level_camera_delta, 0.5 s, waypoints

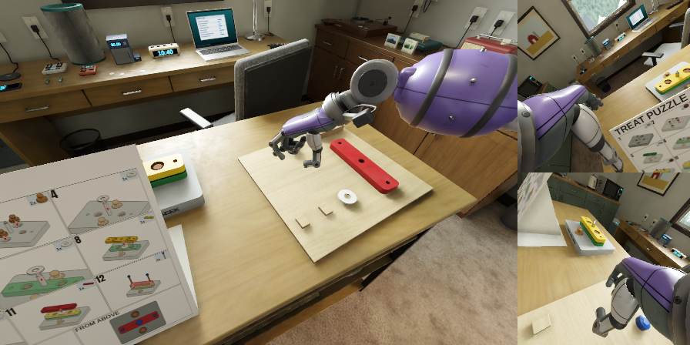R 80 340 363, -7 99 -14, -91 0 41, 27, tips 16 17 109, 16 75 109, 6 44 72, -10 40 64. L -512 92 44, 0 100 0, 46 0 -89, 96, tips 15 12 123, 21 -106 124, 4 -106 125, -13 -107 122. Base. Head -27 45. Camera 439, 0 71 70, 100 0 0

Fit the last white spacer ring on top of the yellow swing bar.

R636556467491518504503t500498498i500503499m500500502r500500502 L500500500500500500500 B500500500
